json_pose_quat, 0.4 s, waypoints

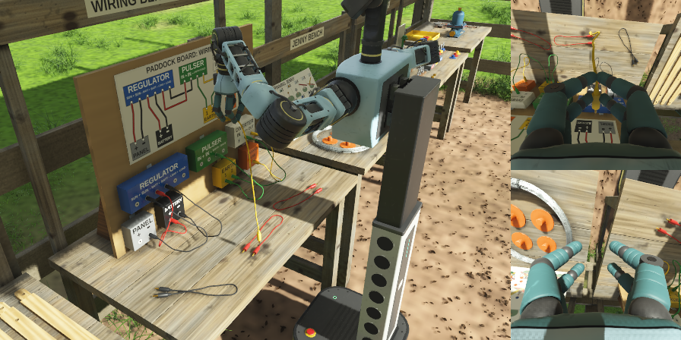R 298 -402 238, 7 2 -100, -18 98 1, 36, tips 19 -26 131, 19 26 131, -19 26 131, -19 -26 131. L 309 386 508, 1 0 -100, -7 100 0, 0, tips 18 8 129, 19 -6 129, -19 -11 131, -19 12 130. Base. Camera -414 1303 992, 50 -71 -49, -83 -56 -2
{"right": {"position": [0.298, -0.402, 0.238], "rotation": [0.033, -0.089, 0.996, 0.006], "gripper": 0.036, "thumb": [0.019, -0.026, 0.131], "index": [0.019, 0.026, 0.131], "middle": [-0.019, 0.026, 0.131], "ring": [-0.019, -0.026, 0.131]}, "left": {"position": [0.309, 0.386, 0.508], "rotation": [0.003, -0.036, 0.999, -0.002], "gripper": 0.000, "thumb": [0.018, 0.008, 0.129], "index": [0.019, -0.006, 0.129], "middle": [-0.019, -0.011, 0.131], "ring": [-0.019, 0.012, 0.130]}, "base": [0.000, 0.000, 0.000]}

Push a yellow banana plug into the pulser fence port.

{"right": {"position": [0.298, -0.403, 0.237], "rotation": [0.033, -0.088, 0.996, 0.005], "middle": [-0.019, 0.025, 0.131], "ring": [-0.019, -0.025, 0.131]}, "left": {"position": [0.309, 0.385, 0.508], "thumb": [0.019, -0.007, 0.121], "index": [0.019, 0.017, 0.116], "middle": [-0.019, 0.017, 0.115], "ring": [-0.019, -0.016, 0.115]}, "base": [0.000, -0.001, 0.000]}
